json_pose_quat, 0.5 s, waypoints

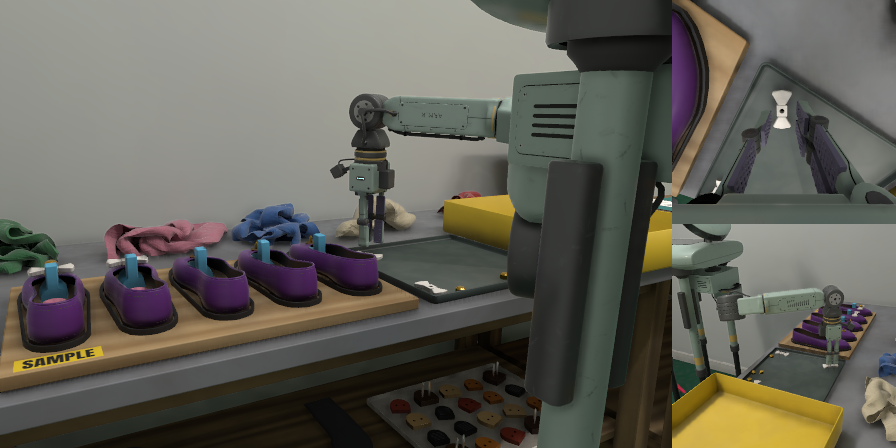R 767 -89 884, 1 0 -100, 55 -84 0, 31. Base. Camera -140 474 1131, 86 -46 -21, -47 -88 1
{"arm": {"position": [0.767, -0.089, 0.884], "rotation": [0.002, 0.958, 0.286, 0.002], "gripper": 0.031}, "base": [0.000, 0.000, 0.000]}

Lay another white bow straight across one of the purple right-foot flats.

{"arm": {"position": [0.766, -0.090, 0.857], "gripper": 0.017}}
